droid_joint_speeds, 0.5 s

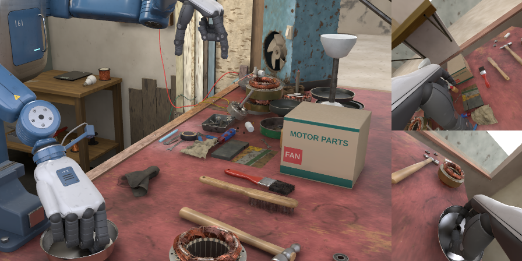R joints -58 121 17 87 61 -29 84, 751 -675 893, 0 1 -100, 84 -54 0, 10, tips 24 44 155, 26 86 156, 9 63 92, -14 60 82, -31 58 74. L joints 84 9 -63 82 46 -97 58, 831 -82 1205, 0 0 -100, -100 4 0, 84, tips 22 7 177, 22 -135 178, 9 -62 106, -14 -57 93, -30 -55 85. Torso joints 409. Camera 1200 -1400 1452, -27 90 -34, 96 28 0

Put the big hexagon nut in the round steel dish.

[0.11, -0.01, -0.04, 0.03, 0.08, -0.03, -0.09, 0.88, 0.001, -0.010, 0.000, -0.001, 0.010, 0.000, 0.000, -0.001, 0.006, 0.002, -0.004, 0.005, -0.003, -0.001, 0.001, -0.21, 0.11, -0.09, 0.24, 0.01, 0.25, -0.17, 0.59, -0.001, -0.035, 0.000, -0.001, 0.034, 0.000, 0.000, 0.000, 0.000, 0.000, 0.000, 0.000, 0.000, 0.000, 0.000, 0.001]
